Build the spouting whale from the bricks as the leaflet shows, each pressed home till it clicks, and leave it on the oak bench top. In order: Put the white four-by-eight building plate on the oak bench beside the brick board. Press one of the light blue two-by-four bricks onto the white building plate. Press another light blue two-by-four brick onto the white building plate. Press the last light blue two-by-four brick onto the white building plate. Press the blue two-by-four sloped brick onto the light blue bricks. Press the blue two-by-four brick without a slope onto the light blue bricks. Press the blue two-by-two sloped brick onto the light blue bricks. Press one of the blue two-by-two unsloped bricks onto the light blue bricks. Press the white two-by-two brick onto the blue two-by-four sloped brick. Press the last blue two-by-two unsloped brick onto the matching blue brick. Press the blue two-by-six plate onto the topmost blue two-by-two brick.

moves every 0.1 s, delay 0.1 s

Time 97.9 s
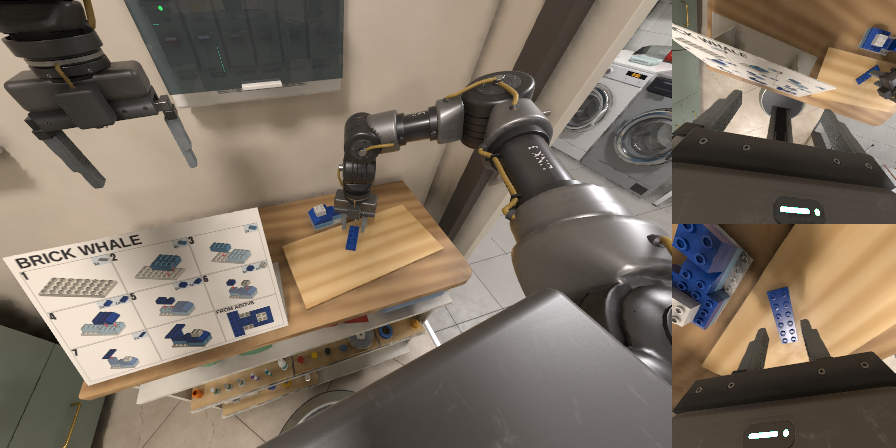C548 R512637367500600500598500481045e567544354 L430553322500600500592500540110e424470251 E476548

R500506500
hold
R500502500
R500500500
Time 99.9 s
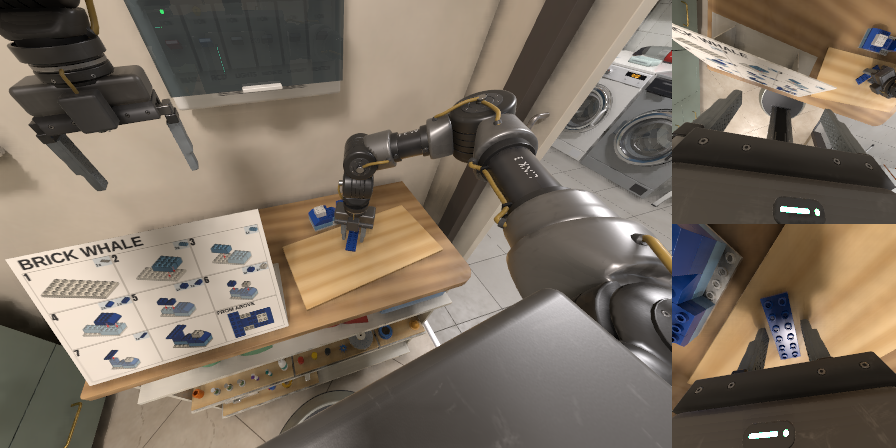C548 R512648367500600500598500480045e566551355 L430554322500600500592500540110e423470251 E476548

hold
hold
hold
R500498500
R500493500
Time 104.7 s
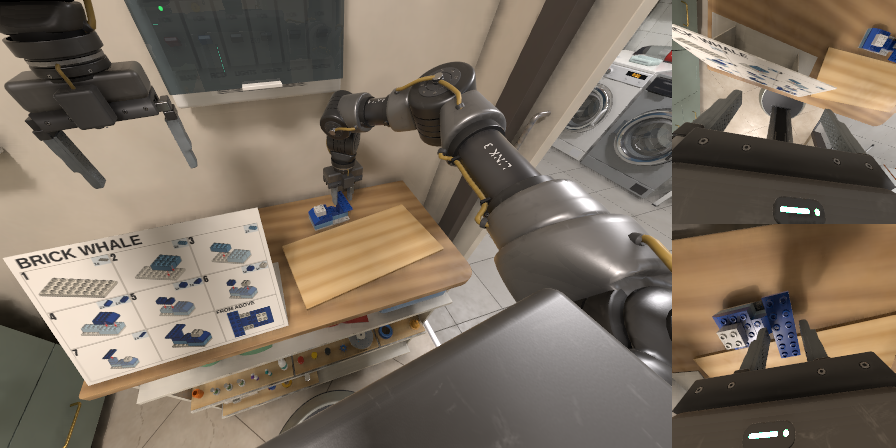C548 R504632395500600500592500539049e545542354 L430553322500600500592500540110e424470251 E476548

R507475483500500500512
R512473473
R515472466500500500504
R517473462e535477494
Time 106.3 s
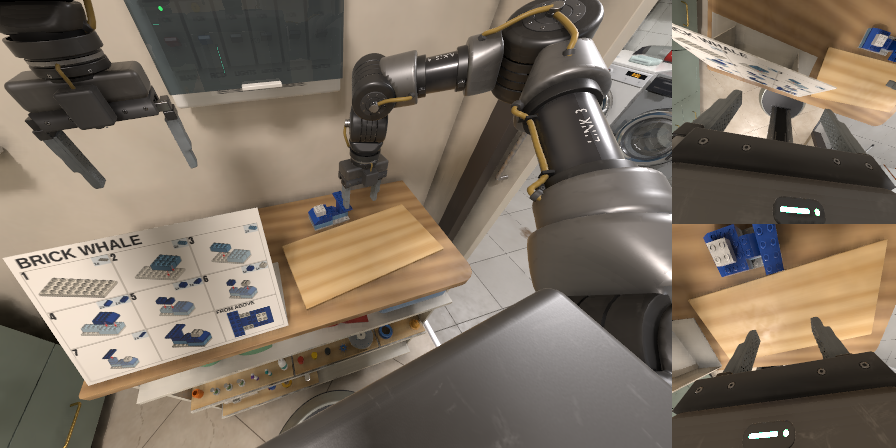C548 R515611369500600500592500539072e570522349 L430553322500600500592500540110e424470251 E476548

hold
hold
hold
hold
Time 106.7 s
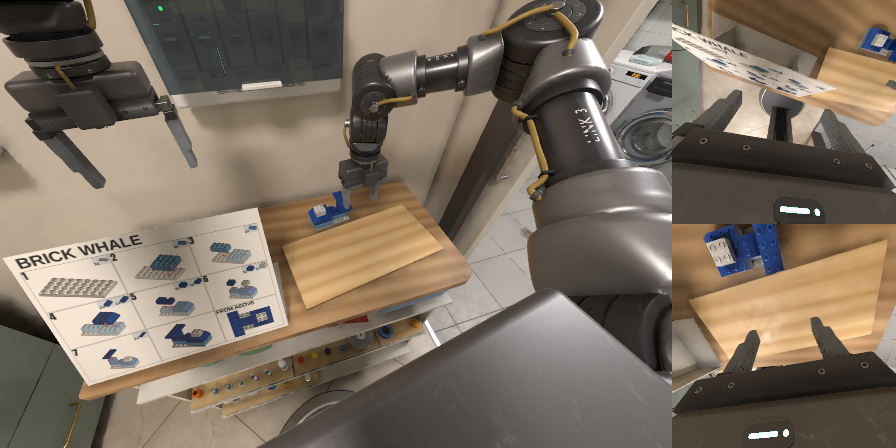C548 R515611369500600500592500539072e570522349 L430553322500600500592500540110e424470251 E476548

done
